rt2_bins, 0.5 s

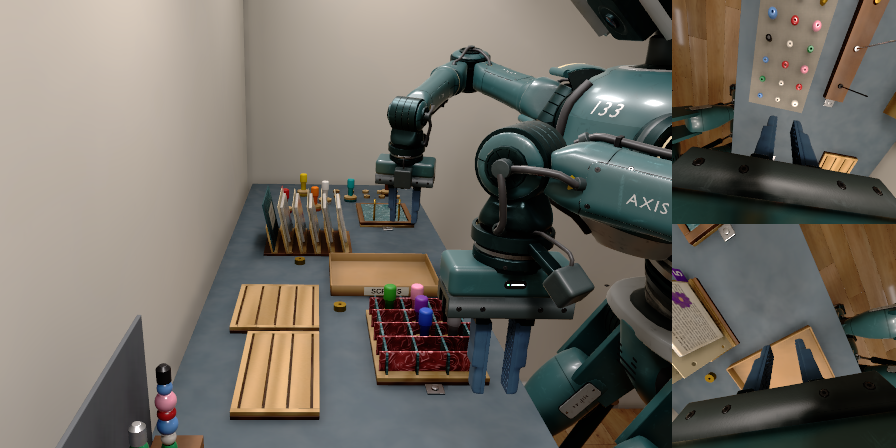R 330 -295 102, -4 -14 -99, -97 25 0, 32. L 330 363 152, 1 0 -100, 100 1 1, 20. Base. Camera 495 853 466, -2 -95 -32, -100 2 2

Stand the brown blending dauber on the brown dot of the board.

0 125 33 127 118 130 132 182 128 128 128 128 128 128 208 128 128 128
